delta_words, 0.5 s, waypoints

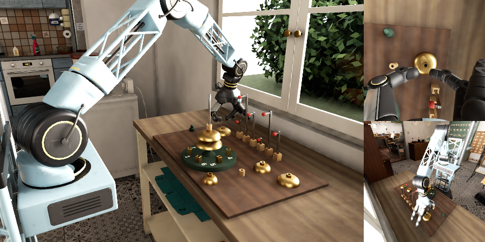R 190 446 1263, -11 97 23, 90 0 43, 22, tips 0 -24 158, 30 123 159, 0 21 160, -30 124 157. Base. Camera 529, -1 33 94, 100 2 0

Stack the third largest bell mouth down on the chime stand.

R right 4 down 6 near 2 cw 2 close 1t500501500i500503497m500500500r500500500 B500500500
